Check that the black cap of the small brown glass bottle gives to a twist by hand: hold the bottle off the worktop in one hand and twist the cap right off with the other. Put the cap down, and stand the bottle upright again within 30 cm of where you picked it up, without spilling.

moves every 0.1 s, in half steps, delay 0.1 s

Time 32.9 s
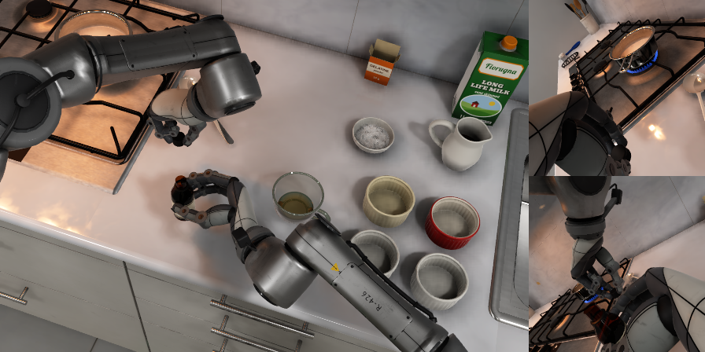C556 R480719386410531529531500595030t515527634i525573635m507574635r489572631e583701290 L475724420499600499589500454014t516464633i525433635m506433635r489453560e433638362

R491510500t500533488 L497564499501528497500t500475490i498515495m500512495
R495510498t500533488 L496544497501520497500t500475490
R495508498t500533488 L498528496502510499500t500475489i498516494
Rt500533489 L499516498t499482493i498511496m500509496
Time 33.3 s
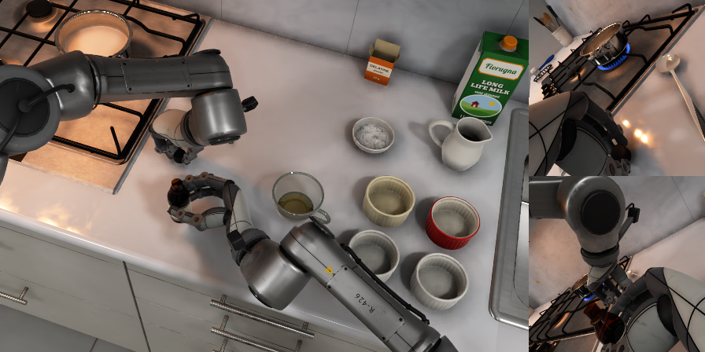C556 R478721386410531529531500595030t515527634i525573635m507574635r489572631e581704290 L475737420500600499579500438014t516463633i526433635m506433635r489453560e431643364

R499500498t500533489 L499508498t500495498i499503499m500503499
Rt500533488 Lt500501500i499499500m500499500
Rt500533488 Li500499500
Rt500533488 Li500499500m500499500
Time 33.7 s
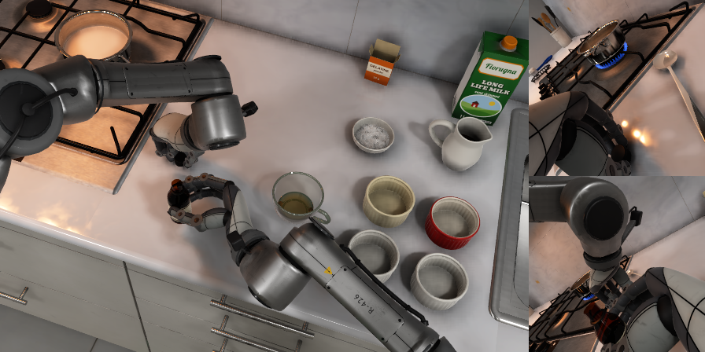C556 R478722386410531529531500595030t515527634i525573635m507574635r489572631e581705290 L475739420500600500579500438018t516466633i525432635m506432635r489453560e432644364

Rt500533489 Lt500500499i500499500m500499500
Rt500533489 Lt500502500i500497500m500497500
Rt500533489 Lt499508501i500492500m500492500r500502504
Rt500533488 Lt498512501i500490500m501489500r500503507
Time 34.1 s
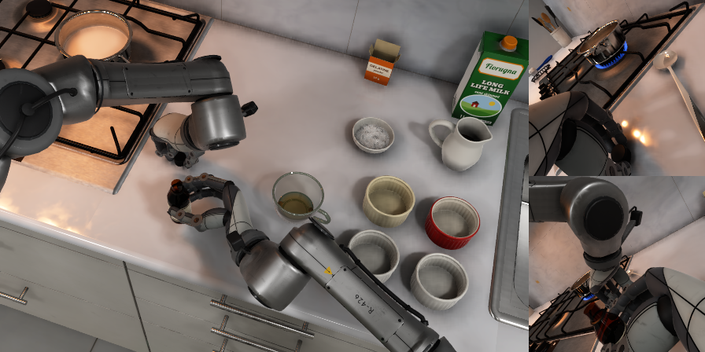C556 R478722386410531529531500595030t515527634i525573635m507574635r489572631e581705290 L475739420500600500579500438022t516467633i526429635m506429635r489453560e432644364

Rt500533488 Lt498511501i500491500m501491500r500503507
Rt500533488 Lr500501506
Rt500533489 Lr500501504
Rt500533489 Lr500500503
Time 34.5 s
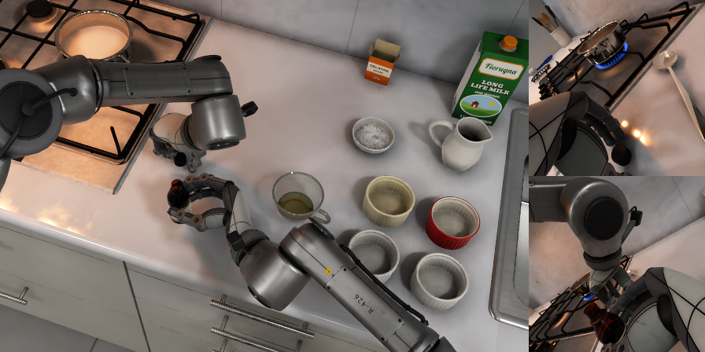C556 R478722386410531529531500595030t515527634i525573635m507574635r489572631e581705290 L475739420500600500579500438044t514479634i526419635m507419635r489456569e432644364

Rt500533488 Lt500501500
Rt500533488
Rt500533488
Rt500533489
Rt500533489
Rt500533488
Rt500533488
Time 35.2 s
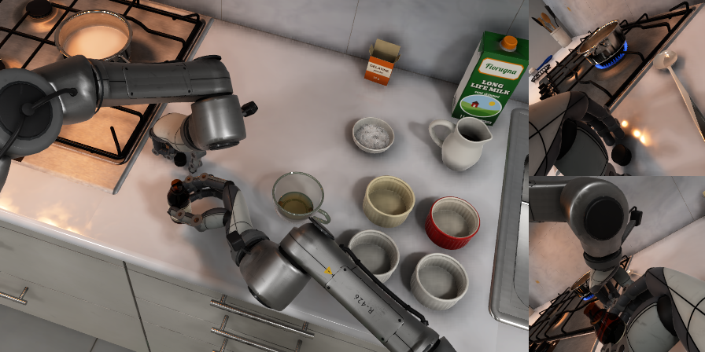C556 R478722386410531529531500595030t515527634i525573635m507574635r489572631e581705290 L475739420500600500579500438045t514480634i526419635m507419635r489456571e432644364

Rt500533488
Rt500533489
Rt500533489
Rt500533488
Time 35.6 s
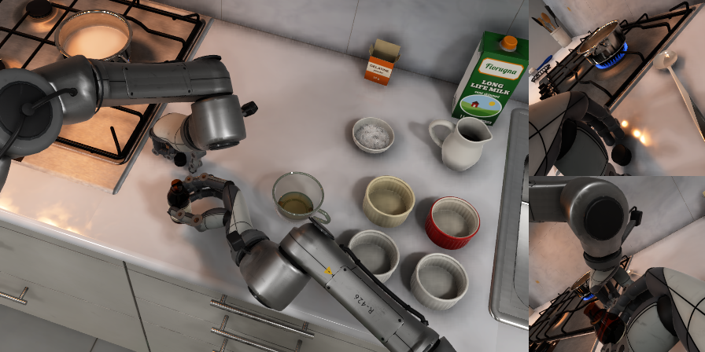C556 R478722386410531529531500595030t515527634i525573635m507574635r489572631e581705290 L475739420500600500579500438045t514480634i526419635m507419635r489456571e432644364

Rt500533488 L499498498
Rt500533488
Rt500533489
Rt500533489
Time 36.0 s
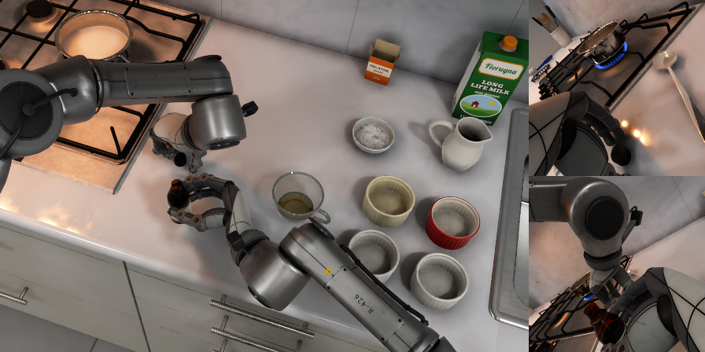C556 R478722386410531529531500595030t515527634i525573635m507574635r489572631e581705290 L475739420500600500579500438045t514480634i526419635m507419635r489456571e432644364

Rt500533489
R496504497t500533488 L499492498t500502500i500498500m500498500
R496516497t500533488r499497499 L499482498
R496524497t500533488 L496466496505500497500
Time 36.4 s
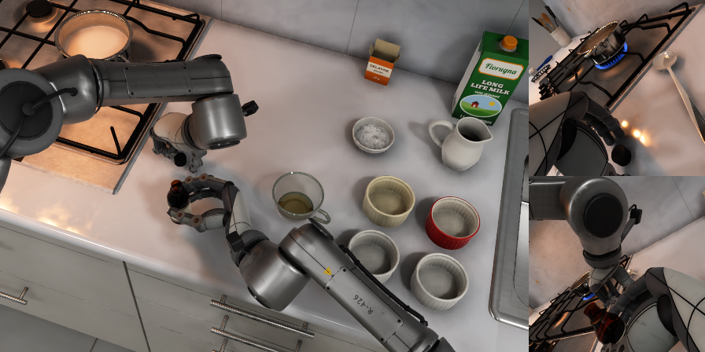C556 R478723386410531529531500595030t515527634i525573635m507574635r489572631e581705290 L475738420500600500579500438047t513481634i526418635m507418635r489456571e432644364

R498524496t500533489e491520496 L495452494513500494500
R499520498t500532489e491518496 L489432492520500490500
R499514498t500531490i498482495 L484414486526500489500
R498506496t500515496i499491498m500495498r500499500 L473404478530500488500
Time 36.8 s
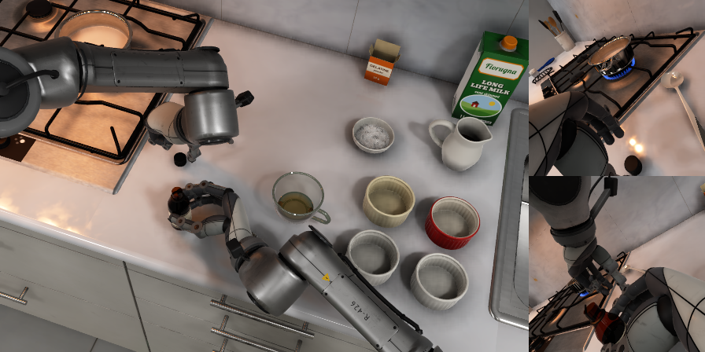C556 R478728386410531529531500595030t515527634i525573635m507574635r488572631e579709289 L474727420505599511579503438049t513482634i526417635m507417635r489456571e428634363

R498502496t500500499i501500500m500500501r500501500 L463408471530500488500
Rt500499500i500501500m500501500 L459424471526500489500
Rr500501500 L462446474521500492500
Ri500501500m500501499r500501500 L473470482512498496500
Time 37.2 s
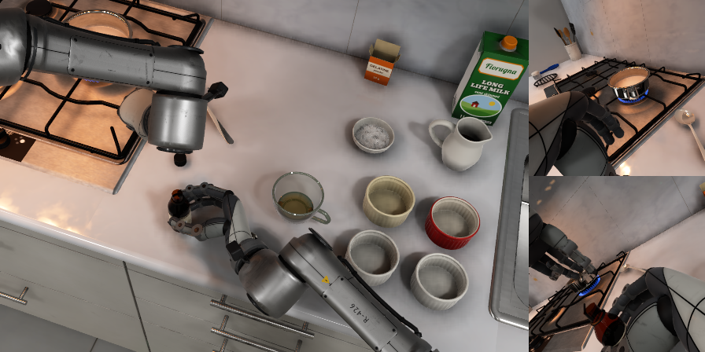C556 R478729386410531529531500595035t514524634i525575636m507575636r488573631e579710288 L467709415514594531579508439049t513482634i526417635m507417635r489456571e417615357

Rt500500499i500502500m500502500r500502500 L487488493504498498500
Rt499496500i500505500m500505500r500505500
Rt499492500i500508500m500508500r500509500
Rt499491500i500510500m500510500r500511501
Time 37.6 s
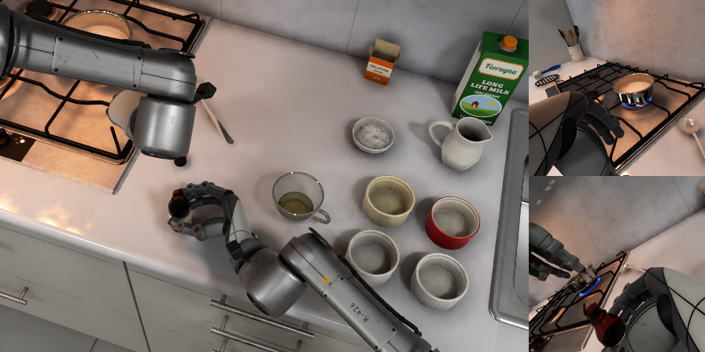C556 R478729386410531529531500595041t514522634i525579636m507579635r488577631e579710288 L465707414516593534579509440049t513482634i526417635m507417635r489456571e414611356

Rt499491500i500510500m500510500r500512501
Rt499493500i500508500m500508500r500509500
Rr500506500
hold
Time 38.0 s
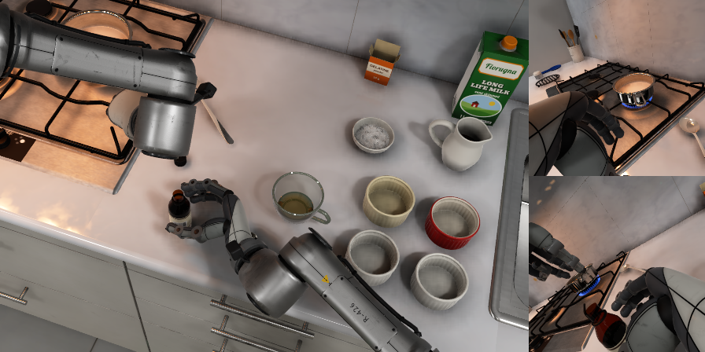C556 R478729386410531529531500595063t512511634i525591636m507591635r488591631e579710288 L465707414515593534579509440049t513482634i526417635m507417635r489456571e414611356

hold
hold
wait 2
R511490495498500496500t500498500i500502500m500502500r500502500
R524480490497500490500
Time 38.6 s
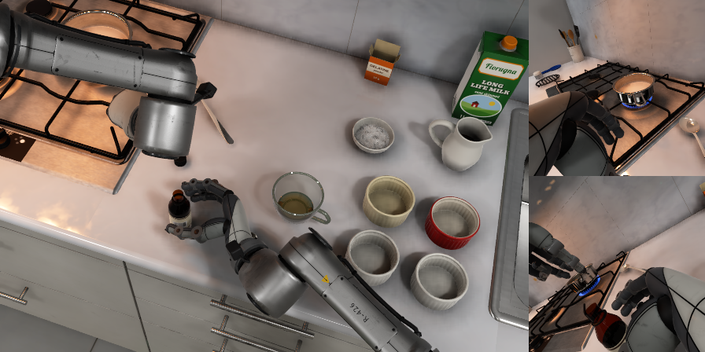C556 R478729386410531529531500595065t512510634i525591636m507592635r488592632e579710288 L465707414515593534579509440049t513482634i526417635m507417635r489456571e414611356

R539462485495500485500
R547448481492500479500
R547432481493500477500
R541422484492498475500
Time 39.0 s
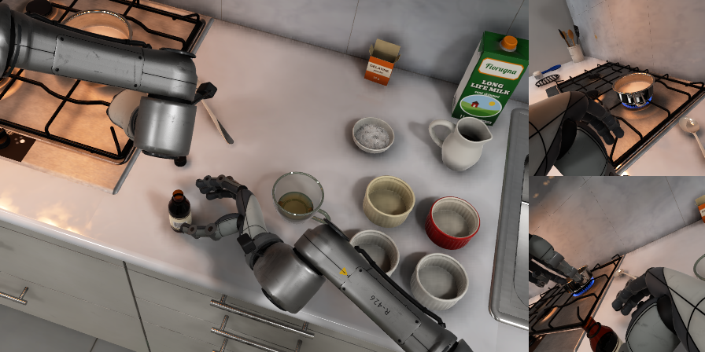C556 R486722384413541529532500595068t512509634i525593636m507594635r488594632e587697288 L465707414515593534579509440049t513482634i526417635m507417635r489456571e414611356

R533416486492498475500
R526418489493498477500
R516436492494498483500e508410507
R509454496496498487500e500434509
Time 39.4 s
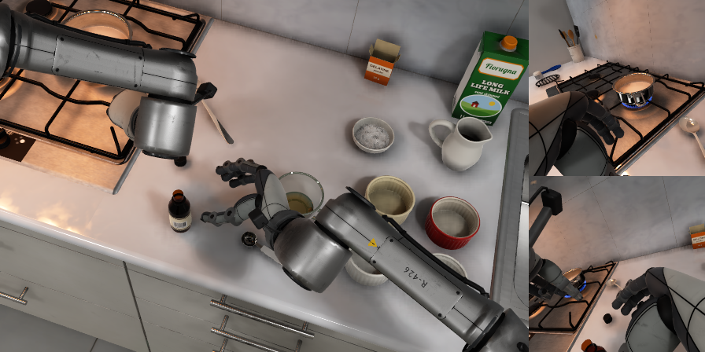C556 R494707381422556526531500595068t512509634i525593636m507594635r488594632e593674289 L465707414515593534579509440049t513482634i526417635m507417635r489456571e414611356

R503476496 Le508502498
hold
hold
hold
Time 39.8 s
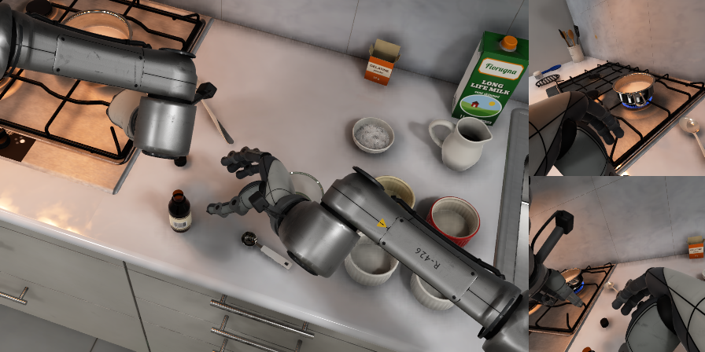C556 R496701380425561524531500595068t512509634i525593636m507594635r488594632e593665289 L465707414515593534579509440049t513482634i526417635m507417635r489456571e415610355

hold
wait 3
R496500497
hold
hold
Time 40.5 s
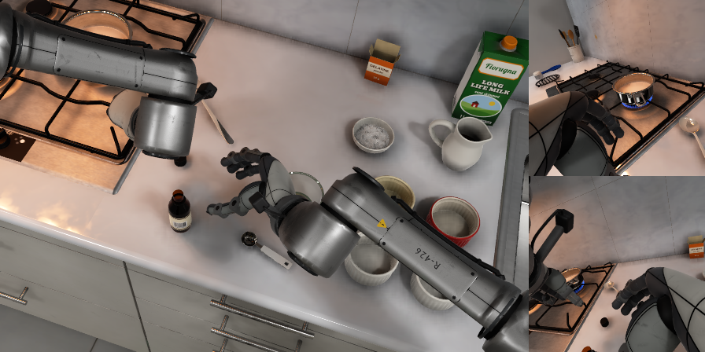C556 R496701380425561524531500595068t512509634i525593636m507594635r488594632e593665290 L465707414515593534579509440049t513482634i526417635m507417635r489456571e415610355

R497498499
hold
hold
hold
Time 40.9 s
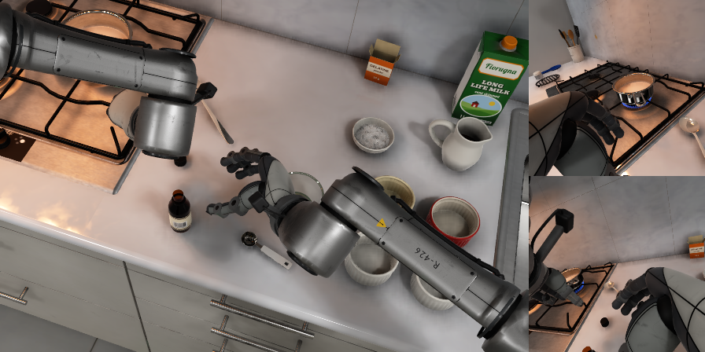C556 R496701380425561524531500595068t512509634i525593636m507594635r488594632e593665290 L465707414515593534579509440049t513482634i526417635m507417635r489456571e415610355

hold
hold
hold
hold
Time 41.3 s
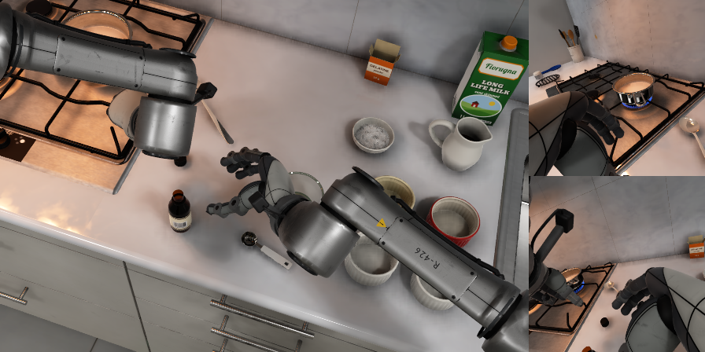C556 R496701380425561524531500595068t512509634i525593636m507594635r488594632e593665290 L465707414515593534579509440049t513482634i526417635m507417635r489456571e415610355

done
